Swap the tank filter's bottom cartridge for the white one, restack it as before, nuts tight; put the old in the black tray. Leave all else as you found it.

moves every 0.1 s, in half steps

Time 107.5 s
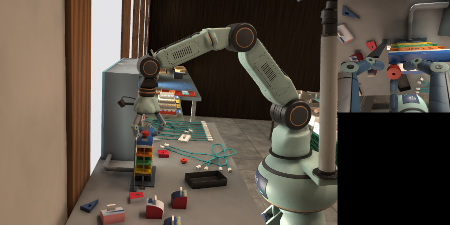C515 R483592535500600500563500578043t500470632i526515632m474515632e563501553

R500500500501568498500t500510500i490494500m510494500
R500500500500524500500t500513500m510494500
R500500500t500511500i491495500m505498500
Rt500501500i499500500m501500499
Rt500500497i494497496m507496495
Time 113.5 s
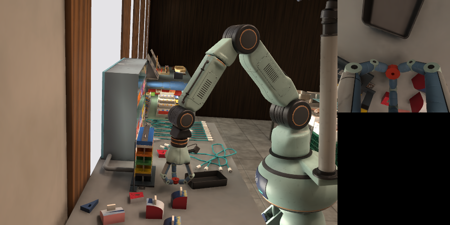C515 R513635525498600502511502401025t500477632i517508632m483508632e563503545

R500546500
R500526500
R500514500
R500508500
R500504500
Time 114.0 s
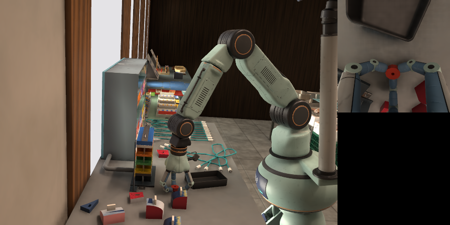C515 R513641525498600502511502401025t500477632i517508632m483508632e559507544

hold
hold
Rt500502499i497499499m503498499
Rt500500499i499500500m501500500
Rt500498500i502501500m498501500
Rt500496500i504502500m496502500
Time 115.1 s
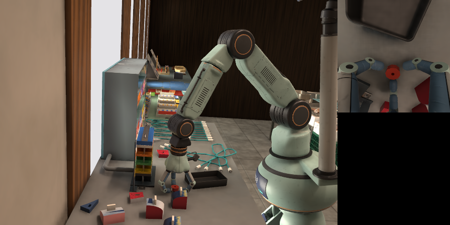C515 R513641525498600502511502401044t500470632i526514632m474514632e559507544

R500482500497502496500
R500458500t500499501i501502501m499501501
R499432502m499501500
R499412502498504499500
R499402502498514499500t500499500m499501500
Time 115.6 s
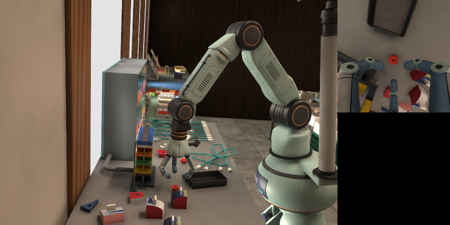C515 R513624525499600500507500400046t500469633i527516633m473515632e566499547

R494400503501538498500
R488402509501564498500
R482408516501582498500
R478418520501590498500
R471428525500592500500
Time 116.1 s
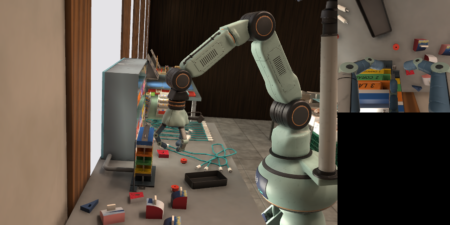C515 R509599529500600500442500418047t500468633i527516633m472516633e578491553

R462436532500592500500
R452446542501592498500
R443458551501592498500
R435466558500582500500
R430472562500566500500
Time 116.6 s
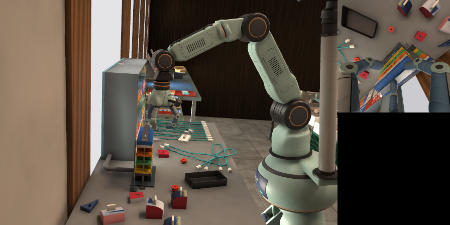C515 R494586543500600500401500487047t500468633i527516633m472516633e575492557

R433480561500546500500
R441492554
R458500539
R478508520
R492510507502500501500
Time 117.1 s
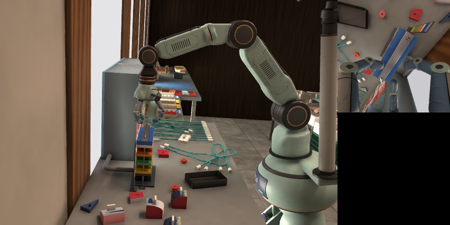C515 R483585553501600500400501501047t500468633i527516633m472516633e565498560

R496506503
hold
hold
R500500500
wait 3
R500514500
R500530500
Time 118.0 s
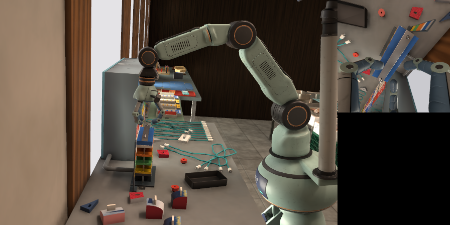C515 R482587554500600500400500501047t500468633i527516633m472516633e565499560

R500540500
R500542500
R500536500
R500524500
R500512500
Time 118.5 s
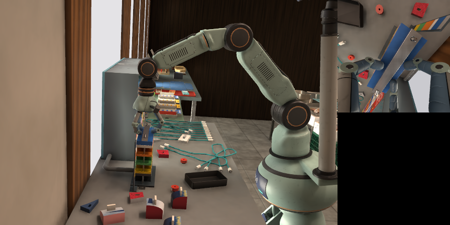C515 R482596554500600500400500501047t500468633i527516633m472516633e562501560

R500504500
hold
Rt500505500i495496500m505497500
Rt500511500i490493500m510494500
Ri489493500m511494500
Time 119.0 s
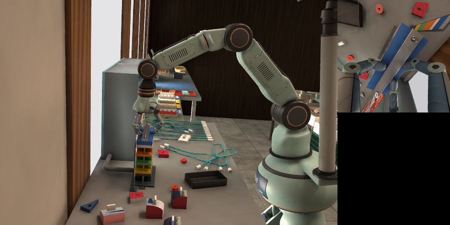C515 R482597554500600500400500501033t500475633i521512633m478512633e562502560

Rt500512500i490494500m511494500
Rt500500498i499499498m501500498
Rt500502497i498497496m501498497
Rt500502496m500497496
R500496500t500506497i496496497m503496498
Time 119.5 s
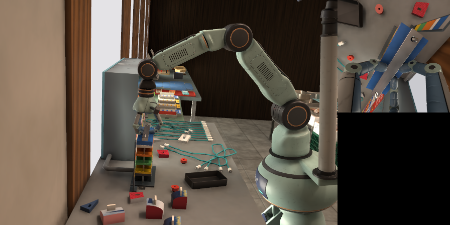C515 R482597554500600500400500501027t500476632i517511632m482511631e562502560

R500492500t500506498i497496498m502496499
R500484500i496496498m504497498
R500480500t500505498
R500486500
hold
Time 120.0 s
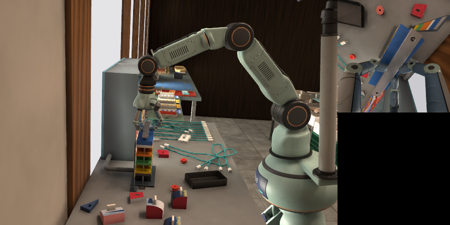C515 R482593554500600500400500501025t500477632i516511632m484511631e563501560

R500498500
hold
R500496500
R500480500m501496499
R505464496
R527466480
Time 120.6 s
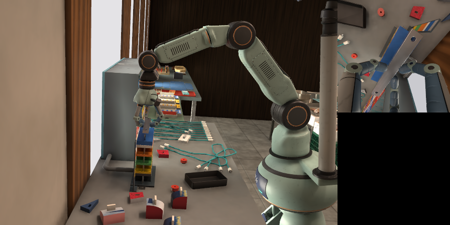C515 R483588553500600500400500501025t500477633i515511632m484511631e564499560

R552482462
R568512450
R573542444
R574556442
R573556444
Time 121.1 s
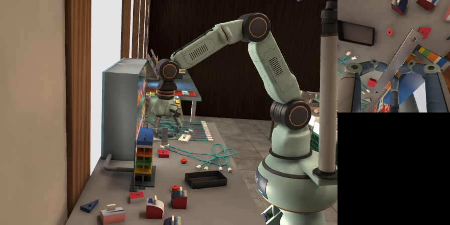C515 R502597538500600500400500501025t500477633i515511632m484511631e575492556

R574556447
R574556447
R573558444i499495498m501496498
R573556444
R572556446
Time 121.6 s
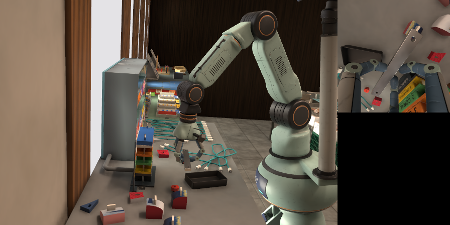C515 R522613523500600500400500501025t500477633i515511632m484511631e579490551

R572556446
R574556447499500497500
R572556446
R571562448
R564564453500500500500
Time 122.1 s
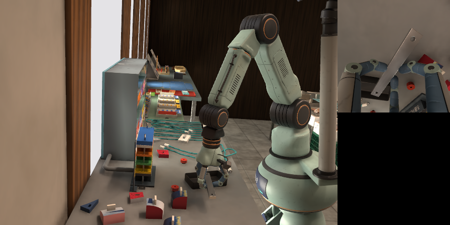C515 R542629508500600500400500501025t500477633i515511632m484511631e577493541

R547562464
R529556479
R514540491
R503524499
R499514502i499495499m500496499
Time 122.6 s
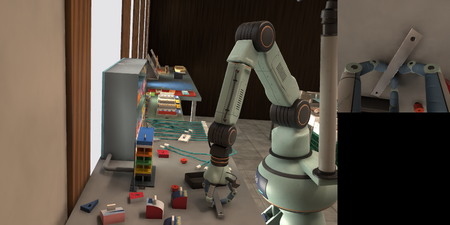C515 R547641504500600500400500501025t500477633i515511632m484511631e572500532

R499510502
hold
R500500500
hold
R500500500
Rt500504498i500497499m500497499
Rt500501500i500499500m500499500
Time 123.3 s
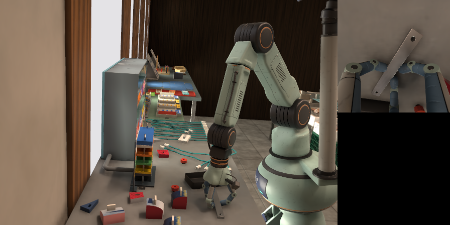C515 R547642504500600500400500501025t500477633i515511632m484511631e571501532

Rt500499500i501501500m499501500
Rt500497500i503502500m497502500
Rt500495499i505502500m495503500
Rt500490500i512505500m490505500
Rt500494500i510504501m491504501
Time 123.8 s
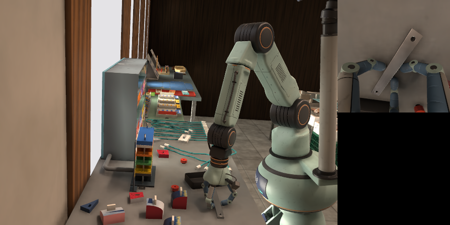C515 R547642504500600500400500501037t500471633i521513632m479514632e571501532

Rm494502501
R500496500t500501500
R500476500i501500500
R500454500m499500500
R500446500
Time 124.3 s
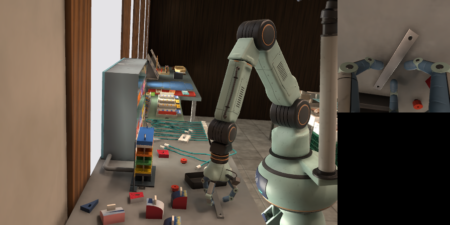C515 R547637504500600500400500501047t500468633i527516633m473516633e575497534

R500452500
R500472500
R501492498
hold
R500500500
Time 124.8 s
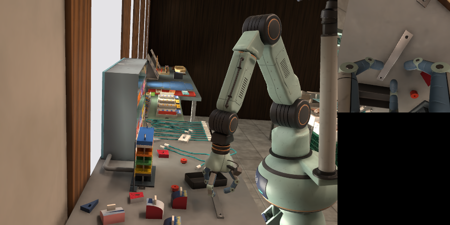C515 R547630504500600500400500501047t500468633i527516633m473516633e579494537

hold
Rt500494505i505503505m495503505
Rt500481512i519511513m481511513
Rt500461515i529517515m471517515
Rt500459509i534519509m466519509
Rt500471502i526515502m474515502
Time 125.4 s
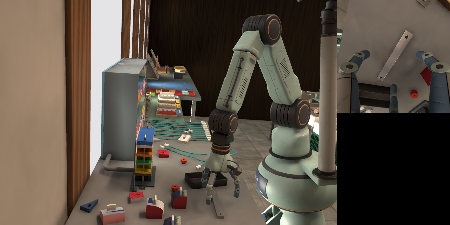C515 R547630504500600500400500501126t500427649i561535648m440535648e579494537

Rt500486497i515509498m484509498
Rt500494498
hold
Rt500499500
R499496502t500507500i494496500m507496500
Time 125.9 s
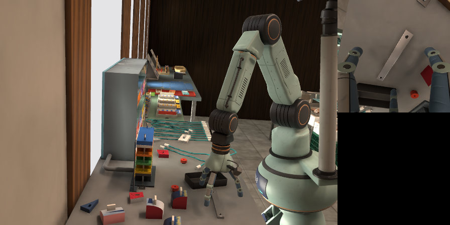C515 R547630504500600500400500501142t500418647i570541646m429541646e579494537

R494480506t500513500i489494500m511494500
R488462514t500512500i490494500m511494500
R471448532t500509500i490494500m510494500
R455440550t500506500i490494500m510494500
R445440564t500505500m504497500
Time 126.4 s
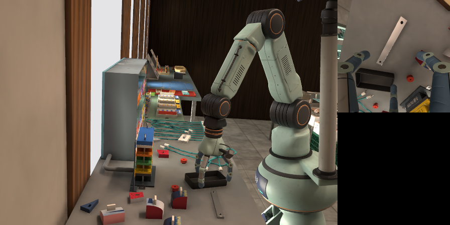C515 R540617513500600500400500501110t500434647i554531647m446531647e583489545

R442446569t500505500i496498500m504498500
R440450570t500507500i498499500m503498500
R439450571t500498500i496497500m506497500
R438448569t500501500i491494500m510494500
R436448568t500499500i499500500m501500500
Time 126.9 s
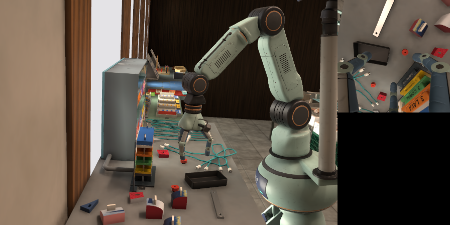C515 R523603533501600500400501501096t500438647i546526647m454527647e586486555

R433448564t500506500i497498500m503498500
R431448560t500504500i504503500m496503500
R426448553
R422448547499500502500
R418450538m498501500
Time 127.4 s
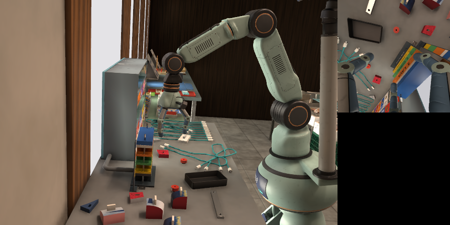C515 R503588548500600499400500501099t500442647i549529647m451529647e581488559

R413454530
R405466524
R407488520
R432534513
R459568508t500501500
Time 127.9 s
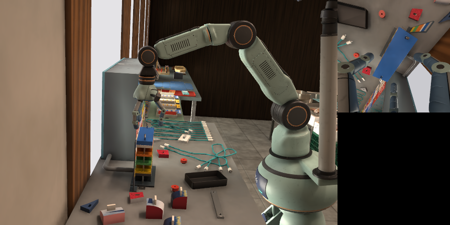C515 R481587553501600500400501501099t500442647i550529647m450529647e565499560

R485564503t500505500i495497500m505497500
R497544501t500504500i497498500m503498500
R500530500t500503500i496497500m504497500
R500520500t500497500i500499500m500499500
R500510500t500501500i495497500m505497500
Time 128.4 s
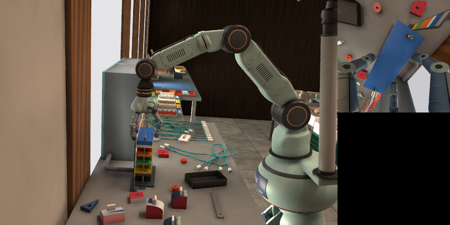C515 R480597554500600500400500501092t500445647i546526647m453527647e560503560

Rt500498500i500501500m500501500
Rt500501500i501501500m499501500
Rt500506500i494497500m506497500
Rt500512500i490494500m510494500
Rt500511500m510494500
Rt500501500i496497500m504497500
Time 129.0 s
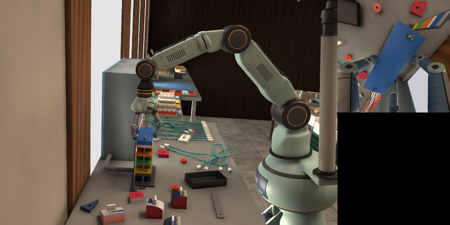C515 R480597554500600500400500501075t500452647i538523647m462523647e560503560

Rt500501499
Rt500505499i495496499m505496499
Rt500508499i494495499m506495499
R500496500t500508499i494495498
R500490500t500508499
R500480500
R501476498i497495499m504495499
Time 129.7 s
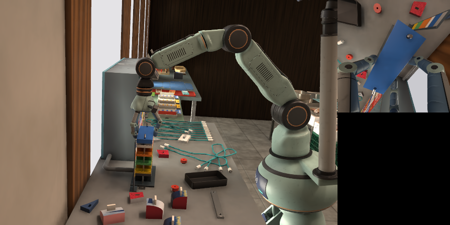C515 R480595554500600500400500501072t500452647i535522646m464522647e561502560

R501484498
R500494500
hold
hold
R500490500
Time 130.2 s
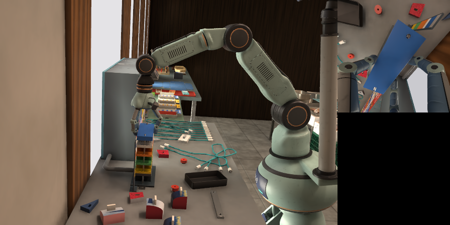C515 R480593554500600500400500501071t500452647i535522646m464522647e562502560

R500476500i498494500m503494499
R500462500
R505456503
R529462509
R557478517
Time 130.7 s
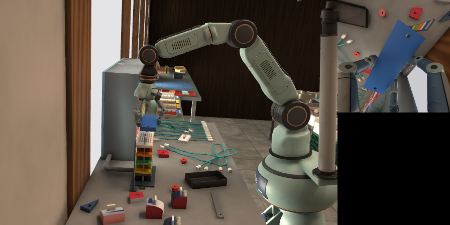C515 R484583555500600500400500501072t500452647i536521647m464522647e566498560

R574510522
R576542523
R570562522501500498500
R562572520
R549582515
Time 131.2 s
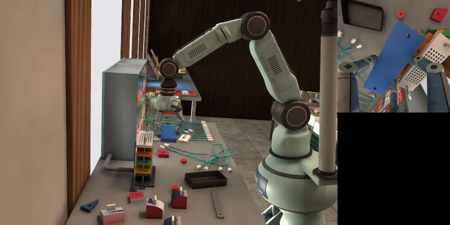C515 R503598561500600500400500501072t500452647i536521647m464521646e577490563

R537588511
R525592509
R517598507
R510598503
R504594502
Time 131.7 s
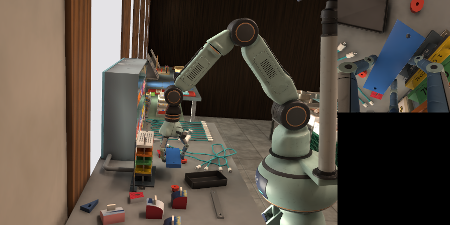C515 R508624562501600500400501501072t500452647i536521647m464521646e568496563

R500580500
R500562500
R500538500
R502524501
R500514500
